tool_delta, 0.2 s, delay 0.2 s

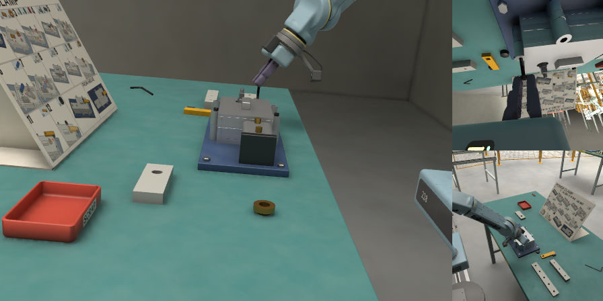R 91 202 1123, -57 82 -12, 17 -3 -99, 9. Base. Camera 317, 3 31 95, 100 -8 0

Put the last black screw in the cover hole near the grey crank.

R506500509500500500492 B500500500
